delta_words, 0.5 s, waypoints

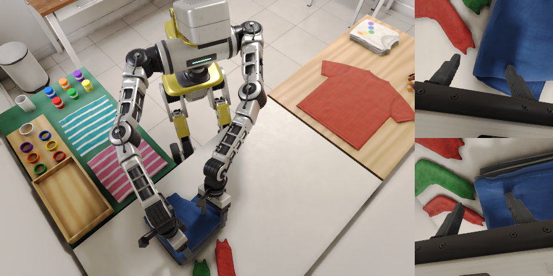R -117 976 157, 24 93 -27, -63 36 69, 74. L -12 978 255, -5 87 -49, -73 30 61, 80. Base. Camera 1061, -3 86 51, 100 3 0

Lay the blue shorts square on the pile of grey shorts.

R left 5 up 13 near 2 tipnear 2 tipright 2 close 58 L right 3 up 14 away 3 tipnear 1 tipleft 1 close 64 B500500500
